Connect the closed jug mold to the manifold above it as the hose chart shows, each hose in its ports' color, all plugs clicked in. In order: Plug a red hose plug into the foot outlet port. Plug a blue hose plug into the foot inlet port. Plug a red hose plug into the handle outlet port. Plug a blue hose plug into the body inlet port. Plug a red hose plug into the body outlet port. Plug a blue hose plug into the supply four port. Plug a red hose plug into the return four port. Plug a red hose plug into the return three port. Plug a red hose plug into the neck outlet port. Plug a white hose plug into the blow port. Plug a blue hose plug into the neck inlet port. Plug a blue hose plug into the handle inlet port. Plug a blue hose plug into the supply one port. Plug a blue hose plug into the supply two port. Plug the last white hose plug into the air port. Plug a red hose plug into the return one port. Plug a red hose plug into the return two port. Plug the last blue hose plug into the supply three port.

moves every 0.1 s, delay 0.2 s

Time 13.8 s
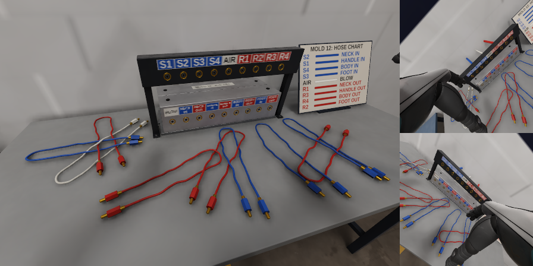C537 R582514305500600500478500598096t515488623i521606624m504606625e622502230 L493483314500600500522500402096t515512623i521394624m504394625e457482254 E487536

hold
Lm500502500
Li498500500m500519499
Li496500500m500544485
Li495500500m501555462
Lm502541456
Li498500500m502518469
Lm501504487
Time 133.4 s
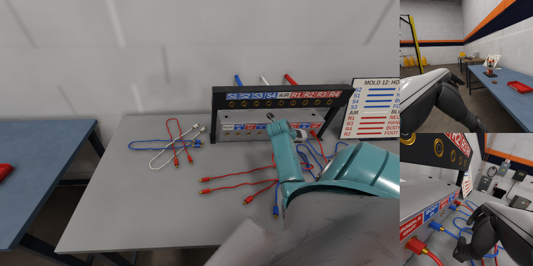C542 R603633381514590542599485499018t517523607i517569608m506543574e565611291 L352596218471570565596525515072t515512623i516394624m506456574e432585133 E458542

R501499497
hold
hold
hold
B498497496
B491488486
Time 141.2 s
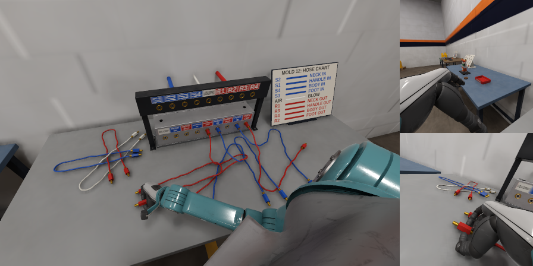C542 R447658325454588486457493590007t518531606i518563608m506543574e549615286 L352596217471570565596525515072t515512623i516394624m506456574e432585133 E458542

Rt500501498i501496498
Rt501511494i503487493m500500498
Rt502519489i504479487m500500497
Rt502522488i504479486m500500497
Rt503523487i504478486m500500497
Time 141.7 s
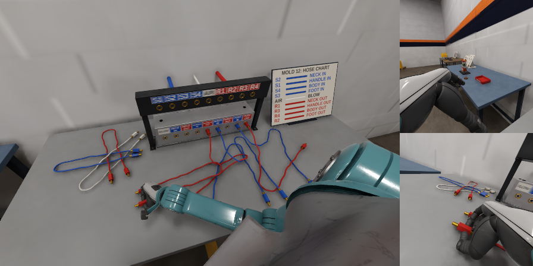C542 R447658325454588485457493590004t518533605i519560607m507543572e549615286 L352596217471570565596525515072t515512623i516394624m506456574e432585133 E458542

Rt503521489i503480488m500500497
Rt504523487i505478486m500500497
Rt504523486i505478485m500500497
R500501500m500500497
R500498500m500500497
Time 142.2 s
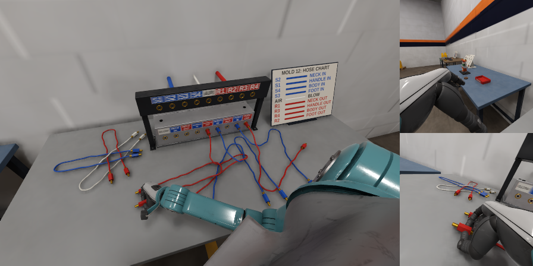C542 R447658325454588486457492590003t517534606i518560607m507543567e549615286 L352596218471570565596525515072t515512623i516394624m506456574e432585133 E458542

R500492500
R500483500t503521487i505479486m500501498
R500473500t503517490i504482489m500501498
R500464501t502513493i503485492m500501497
R500456501500501500500t502509495i502489494m500501498e498498510
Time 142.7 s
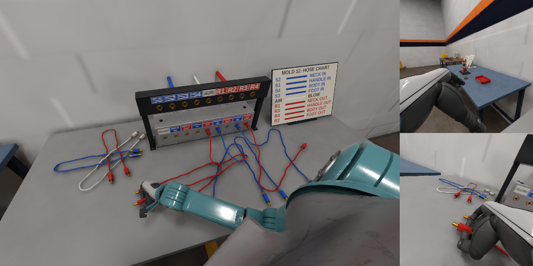C542 R447649325454588485457493590003t518534606i518560608m507544563e549615287 L352596217471570565596525515072t515512623i516394624m506456574e432585133 E458542

R500451501t501511494i502488493
R503453502500502499500t501513493i503485491m500501500
R508459505500504499500t502516491i504483489m500500501
R514468508500507499500t502518489i504481487
R520477511500510498500t502520487i504479485
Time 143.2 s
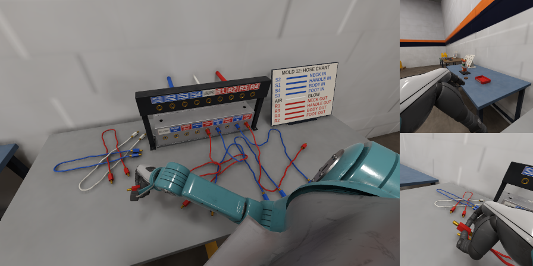C542 R449627326454588487461493592004t519534606i519560608m507545562e547614291 L352596217471570565596525515072t515512623i516394624m506456574e432585133 E458542

R527487514499513497500t502523485i505478483
R532495518499517497500e509500497
R535500519500518496500t502522486
R537502520500519496500
R537502520500519496500
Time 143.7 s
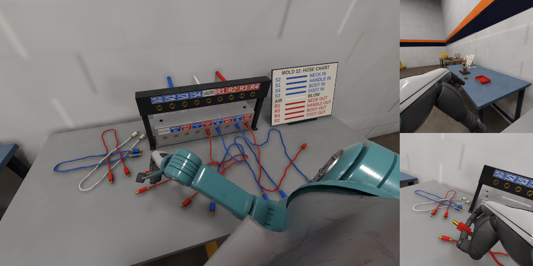C542 R464621334456590498485495599003t519534606i518560608m507545562e550614290 L352596217471570565596525515072t515512623i516394624m506456574e432585133 E458542

R536502520500519496500
R536502520499519496500
R536502520499519496500e506499499
R536502520500519496500t502521487i505479485e506499501
R536502521500519496500t501518489i504480487
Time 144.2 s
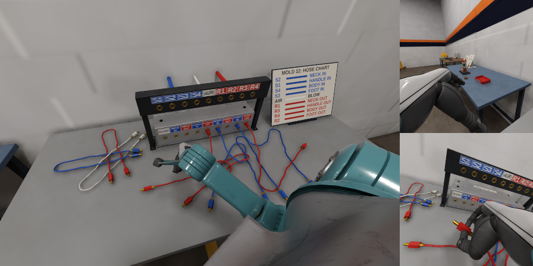C542 R484622345464593511520496598003t519534606i518560608m507545562e554614287 L352596217471570565596525515072t515512623i516394624m506456574e432585133 E458542

R536502521500519496500t501515492i504484490m500501499
R536502520500519496500t501512494i503486492
R537502520500519496500t501510494i503488492
R536502521499519496500t500510494m500499500e501498507
R536502521499519496500t500509495i502489493m500499501e500497510
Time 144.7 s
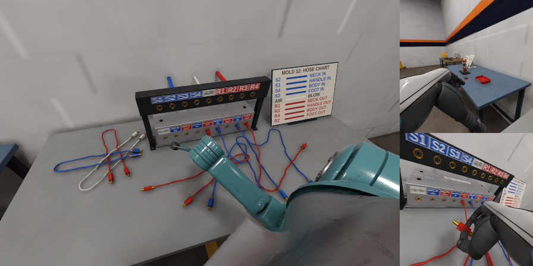C542 R506623357477595522555494583004t519533606i520560608m507546561e555614287 L352596217471570565596525515072t515512623i516394624m506456574e432585133 E458542

R536501521500519496500e500498510
R536502521500519496500e499498510
R536502521500519496500e496498509
R536501521500519496500t500511495i501487492e487499506
R536501521500519496500e479501503
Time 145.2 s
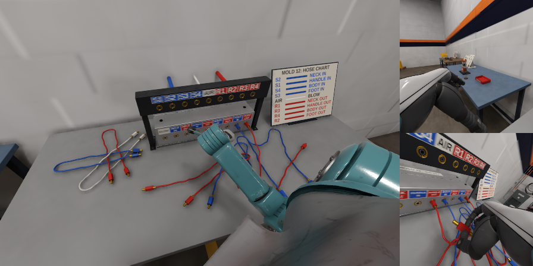C542 R524624367490596526578491562004t519533606i520560608m507545562e555613292 L352596217471570565596525515072t515512623i516394624m506456574e432585133 E458542

R534503521500518496500e479500507
R532505522500517496500t501513493i501485490e480498510
R527508524500515497500t501516491i501483488e482496513
R520513526500512497500t502518490i503481487
R511519529500509498500t502521488i504479485
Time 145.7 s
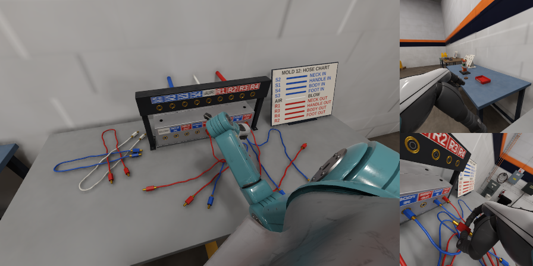C542 R542626379505597526593486534004t519533606i519560608m507545562e545612297 L352596217471570565596525515072t515512623i516394624m506456574e432585133 E458542

R504524531500506499500t503523486i505478483
R498526531501503499500t502523486
R494526530
R492522526501499500500
R493517520
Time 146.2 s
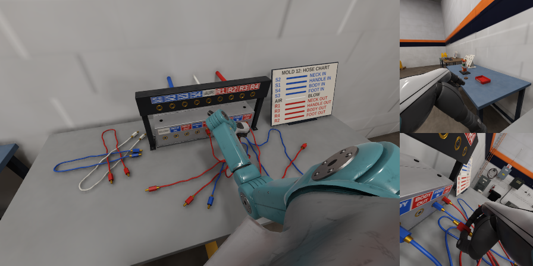C542 R544640396510596525596484524004t519534606i518560608m507545562e539607308 L352596217471570565596525515072t515512623i516394624m506456574e432585133 E458542

R495511515
R497506510
R498502505
hold
Rt502519489i505480486
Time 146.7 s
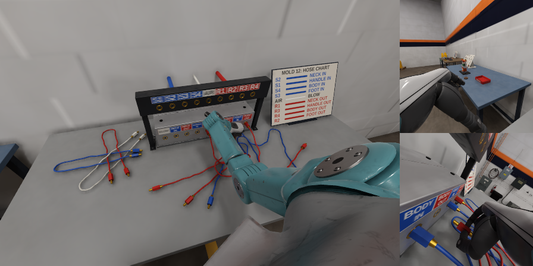C542 R543644402510596525596484525004t519534606i518560608m507545562e536603313 L352596217471570565596525515072t515512623i516394624m506456574e432585133 E458542

Rt501515492i504483489m500501498
Rt500511494i503487492
Rt500509495i502489493m500500499
Rm500500501
hold
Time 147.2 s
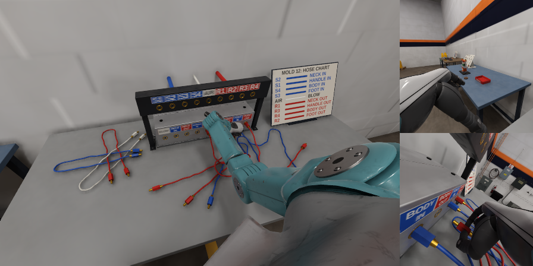C542 R543644402509596525596484525004t519533606i518560608m507546561e536603313 L352596217471570565596525515072t515512623i516394624m506456574e432585133 E458542

hold
R499500503500499500500
R498500508500498500500
R496500513500497500500
R494500516500496500500
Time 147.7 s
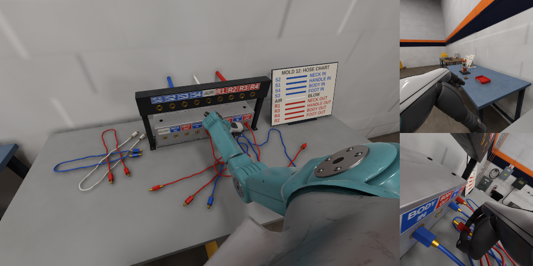C542 R542644404509596525595484527004t519533606i518559608m507546562e536602315 L352596217471570565596525515072t515512623i516394624m506456574e432585133 E458542

R495500516500496500500t500512494i503486491m500499501
R497500512t500511495i503488492
R498500507t500513493i503485490
R498499504t500510495i501488492
hold
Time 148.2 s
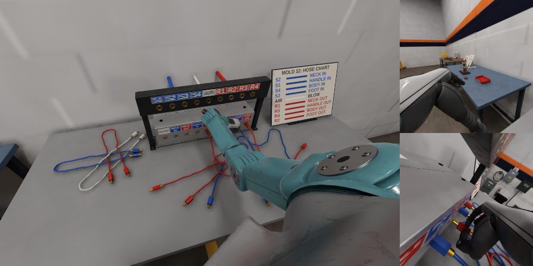C542 R540645410508596525594484530004t519533606i520559608m507545563e534597320 L352596217471570565596525515072t515512623i516394624m506456574e432585133 E458542

hold
Ri502489493
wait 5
R499500500
hold
hold
hold
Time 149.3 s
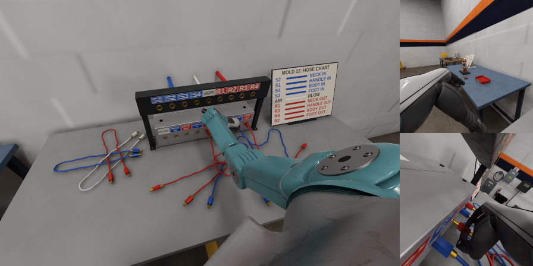C542 R540644411508596526594484530004t519533606i518559608m507545563e533597320 L352596217471570565596525515072t515512623i516394624m506456574e432585133 E458542

hold
R500501501
R500501502
R500500503
R499499503
R499499503
R499500502t500511495i503487492
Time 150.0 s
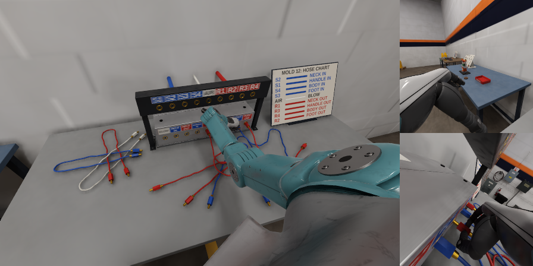C542 R539645412508596525594484530004t519533606i518560608m507545563e533596322 L352596217471570565596525515072t515512623i516394624m506456574e432585133 E458542

R500501503t500513493i503485490
R499500503t500516492i503483488
Rt501518490i502481486
R497499502t502520488i503479484
Rt503523486i505477482
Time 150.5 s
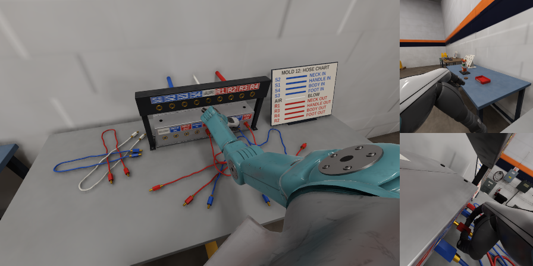C542 R539645413508596525594484530004t518533606i518560608m507545563e533595323 L352596217471570565596525515072t515512623i516394624m506456574e432585133 E458542

R499500501
hold
hold
R498499503
R497498505501501500500
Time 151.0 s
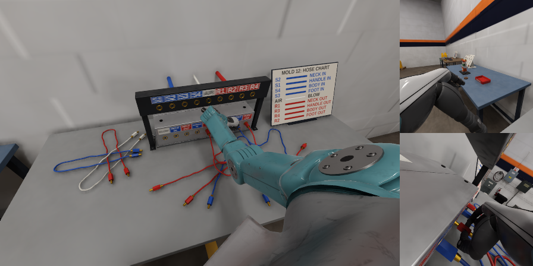C542 R539645413508596525594484530004t518533606i518560608m507545563e532595323 L352596217471570565596525515072t515512623i516394624m506456574e432585133 E458542

R496498507501502500500
R496498508501502501500
R497498506
hold
hold
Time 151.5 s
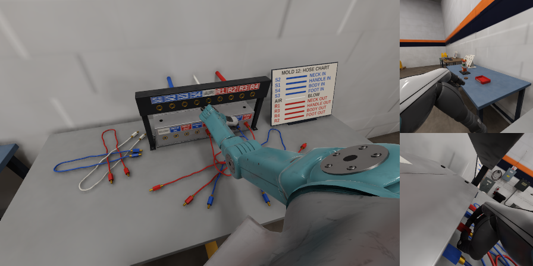C542 R539645414508596526595485527004t518534606i518560608m507545563e531591326 L352596218471570565596525515072t515512623i516394624m506456574e432585133 E458542

hold
R498498505500500503500
R497498507500501504500
R496498509501501498500
R496497510503501494500
R496497510501501501500t504523485i505477483
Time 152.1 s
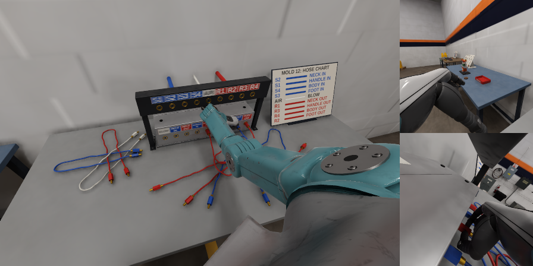C542 R539645415507597525596486526004t517534606i518560608m507545563e530590327 L352596218471570565596525515072t515512623i516394624m506456574e432585133 E458542

R497498509499501508500
R497498507502501502500
R496497507506500495500
R496498507508499498500
R497498506509498505500
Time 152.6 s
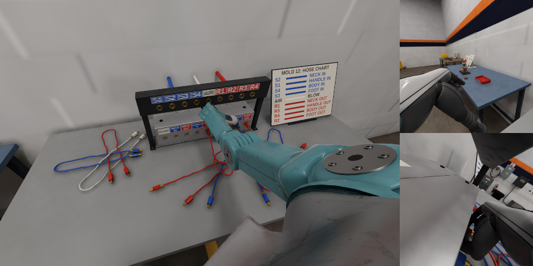C542 R538645417510596527596483523003t515534606i518560609m507545563e528587329 L352596218471570565596525515072t515512623i516394624m506456574e432585133 E458542

R498498505510497506500
R498498504510497504500
R498498504
R498498504503499501500
R498498504502499501500
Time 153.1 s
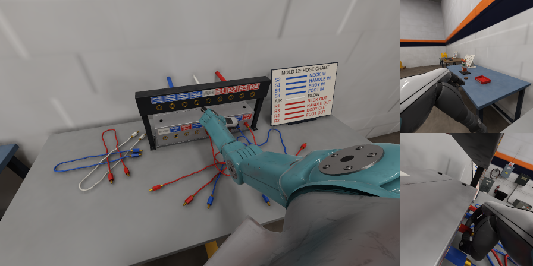C542 R538644417506591541596483524003t514534606i518560609m507545563e533596322 L352596218471570565596525515072t515512623i516394624m506456574e432585133 E458542

hold
hold
R498499502500500500500t505517490i504481488
R499500500t501506497i501493497
Rt500499500i500501500
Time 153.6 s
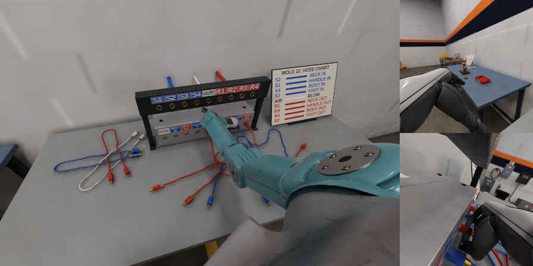C542 R538645417505591542596484524003t514534606i518560609m507545563e533596321 L352596218471570565596525515072t515512623i516394624m506456574e432585133 E458542

R499500500500499500500t500499500
R499501499t500498500i500502500
R500501497t500497500i500502500
R502499491t500493500i499506499m500500502
R503497484t500489501i499508499m500499506
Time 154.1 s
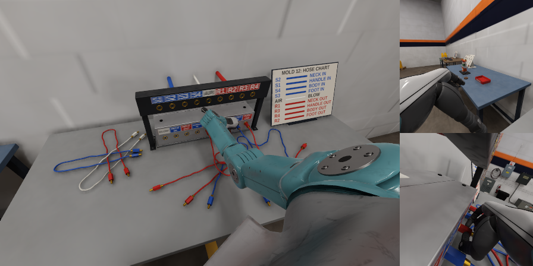C542 R538644416505591542596484524005t515533606i518562609m507545563e533597320 L352596217471570565596525515072t515512623i516394624m506456574e432585133 E458542

R505491475t501488501i499506499m500498507
R508485468t502491501i500502500m500499507
R511480464t502498500m500500506
R511477463t501503500i500499500e517517472
R508481471
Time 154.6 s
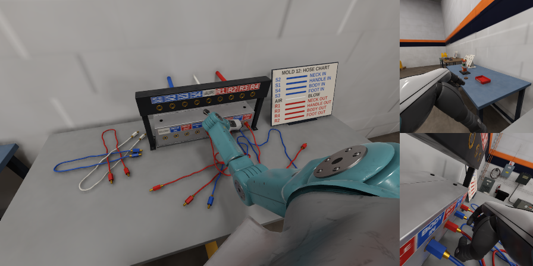C542 R542638402505591542596484525021t517520607i517569608m507543572e539607307 L352596217471570565596525515072t515512623i516394624m506456574e432585133 E458542

R505488481t500503500
R503495491
hold
hold
R500499500
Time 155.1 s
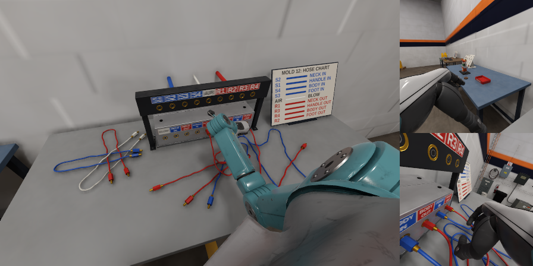C542 R544632393505591541596484524017t517524607i517569608m507544574e543611301 L352596217471570565596525515072t515512623i516394624m506456574e432585133 E458542

hold
hold
R499501501499499500500t500502500i500499500
R498502501498496500500t500503499i501496498
R497504502497492500500t500501500i500499500
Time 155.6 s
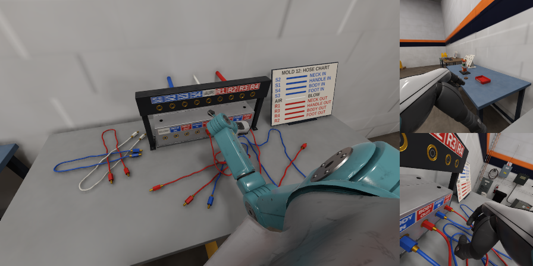C542 R544632393505591541595484526015t517525607i517568608m507544574e543610301 L352596217471570565596525515072t515512623i516394624m506456574e432585133 E458542

R496506502495488499500t500503499i500496499
R494507503494485499500t500499500i500501500
R493509502493483500500t500499500i500501500
R492508501493482500500
R492507501493482499500
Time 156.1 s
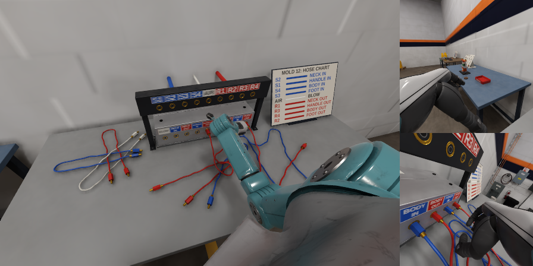C542 R541636394497595532587486547013t517527606i517567607m507544574e547611300 L352596217471570565596525515072t515512623i516394624m506456574e432585133 E458542

R492508499493482499500
R492508499494481500500e517498500
R492507497494481500500e518497500
R492506496494482499500
R491506495494482499500
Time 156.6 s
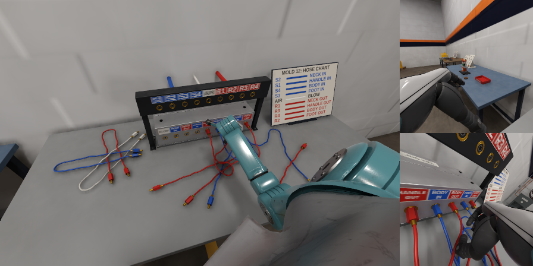C542 R536640393490598518566493575014t517526606i517567607m507544574e555610300 L352596217471570565596525515072t515512623i516394624m506456574e432585133 E458542

R491506494495481500500
R491505493495481500500
R492505492495481500500
R491505491495481500500
R492505490496482500500
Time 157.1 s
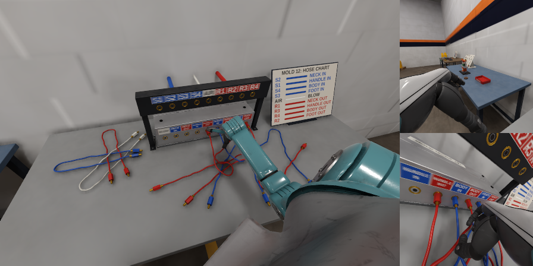C542 R531643389487599504536501593014t517526606i517567607m507544574e562608300 L352596217471570565596525515072t515512623i516394624m506456574e432585133 E458542

R492504489496482501500
R492503487496481501500
R491503486496481501500
R492503486496481501500
R492502485496481501500
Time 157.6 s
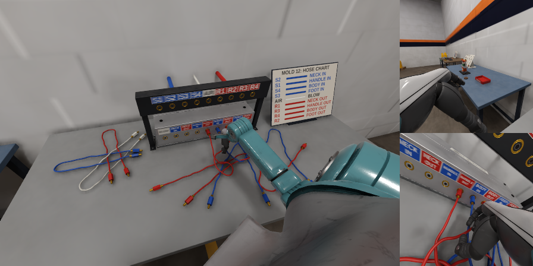C542 R526646382487599491499509600014t517526606i517567607m507544574e569606300 L352596218471570565596525515072t515512623i516394624m506456574e432585133 E458542

R492502484497481502500
R492501483497481502500
R493501481496481502500
R493500481497481503500
R494500480497481504500
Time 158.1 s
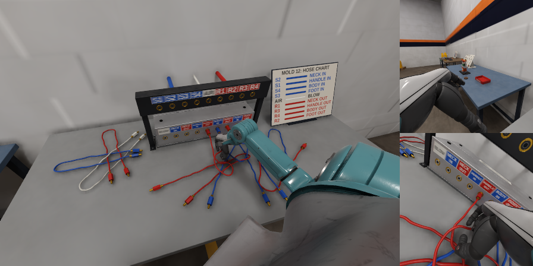C542 R522646373489598482467513593014t517526606i517567607m507544574e576603300 L352596218471570565596525515072t515512623i516394624m506456574e432585133 E458542

R494498479497482504500
R494498478497482505500
R494497477497482505500
R495496476497482506500
R495495475496482507500
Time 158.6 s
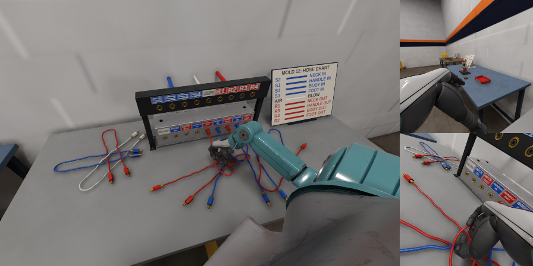C542 R519645360489596473434513574014t517526606i517567607m507544574e582600298 L352596217471570565596525515072t515512623i516394624m506456574e432585133 E458542

R495494474496482507500
R496493473497483508500
R496492472497483509500
R497491471497484510500
R497491472497486511500
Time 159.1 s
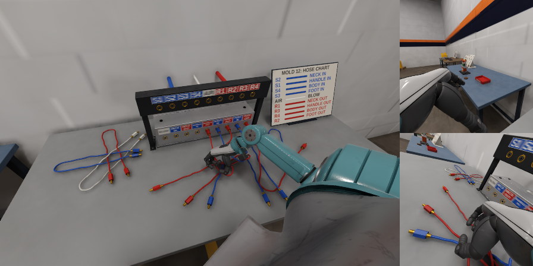C542 R516641345485592465412505548014t517526606i517567607m507544574e587598296 L352596218471570565596525515072t515512623i516394624m506456574e432585133 E458542

R497498474496489510500
R497506478497491508500
R497514484498494505500
R497519489499497503500
R498518494
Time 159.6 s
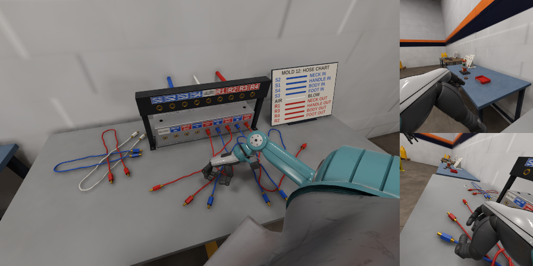C542 R514643333479588458406493533014t517526606i517567607m507544574e587600290 L352596217471570565596525515072t515512623i516394624m506456574e432585133 E458542

R499512497
R499506499
hold
hold
hold
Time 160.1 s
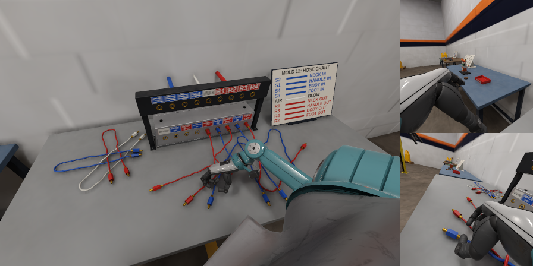C542 R513648332478588458406492532014t517526606i517567607m507544574e586601288 L352596217471570565596525515072t515512623i516394624m506456574e432585133 E458542

R499503497
R498508494
R496514491500501500500
R495517489
R495518490
R496516493
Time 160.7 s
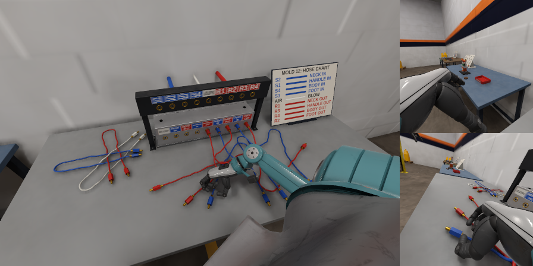C542 R512653329478588458406492533014t517526606i517567607m507544574e585603285 L352596217471570565596525515072t515512623i516394624m506456574e432585133 E458542

R498511496
R499507497
hold
hold
hold
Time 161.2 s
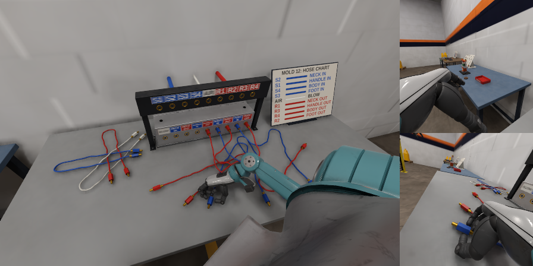C542 R510658326478588458406492533014t517526606i517567607m507544574e583604284 L352596218471570565596525515072t515512623i516394624m506456574e432585133 E458542

Rt500505500i500495500
hold
Ri501495500
Ri501495500
Rt501501500i500501500
Rt500498500i500499500
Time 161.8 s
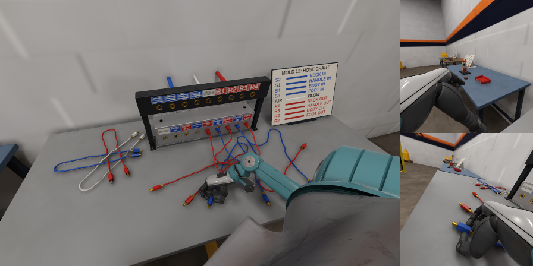C542 R511658326478588458406492533007t517531606i518563608m507544573e583604284 L352596217471570565596525515072t515512623i516394624m506456574e432585133 E458542

Rt501508496i502490495m500500499
R500501500t502517491i504481489m500500497
Rt503523487i505479485m500500497
Ri504480487m500500497
Rt503523487i505478486m500500497
